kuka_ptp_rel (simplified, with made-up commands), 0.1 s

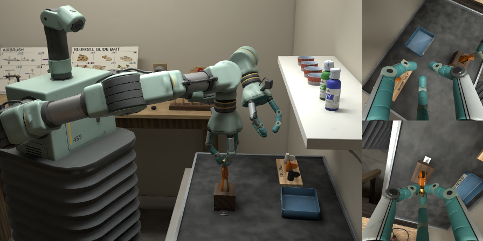R joints 110 -7 -103 62 -99 104 -162, 521 107 145, 1 0 -100, 96 28 1, 8, tips 0 -14 146, 11 5 146, -9 6 146. L joints 70 53 -40 103 -133 106 -88, 578 277 184, 49 -37 -79, -20 -93 31, 28, tips 0 22 147, 19 -11 147, -19 -11 147. Torso joints 410. Base. Camera 995 -869 667, -50 79 -35, 85 52 -3

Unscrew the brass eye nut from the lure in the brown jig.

R: PTP_REL {A1 0.31, A2 -0.22, A3 0.02, A4 -0.47, A5 0.19, A6 0.39, A7 -0.62}
R: GRIP(0.0)
L: GRIP(28.6)
